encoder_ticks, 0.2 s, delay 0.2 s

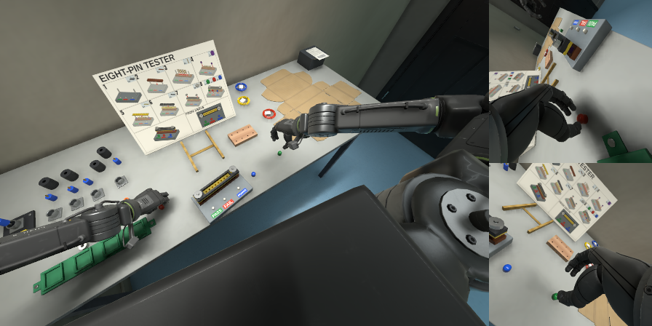R joints 94 85 -122 131 38 -43 58, 413 -296 938, 0 0 -100, 98 20 0, 33, tips 12 16 104, 20 62 105, 6 62 105, -8 34 55, -18 33 50. L joints 78 57 -126 118 12 -25 37, 409 168 829, 27 11 -96, -37 93 1, 20, tips 13 -25 103, 19 -58 105, 5 -57 104, -8 -34 54, -18 -33 49. Torso joints 780. Base. Camera 115 -28 1435, 47 -21 -86, -40 -92 0
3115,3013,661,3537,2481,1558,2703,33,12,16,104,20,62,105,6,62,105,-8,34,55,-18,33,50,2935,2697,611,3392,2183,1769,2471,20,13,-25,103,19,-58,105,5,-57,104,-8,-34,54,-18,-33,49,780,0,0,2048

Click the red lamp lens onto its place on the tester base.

3115,3013,661,3537,2481,1558,2703,33,13,17,104,20,62,105,6,62,105,-8,33,55,-18,33,50,2890,2687,635,3362,2151,1778,2485,29,12,-18,104,19,-60,106,5,-60,105,-8,-34,55,-18,-33,50,780,0,0,2048
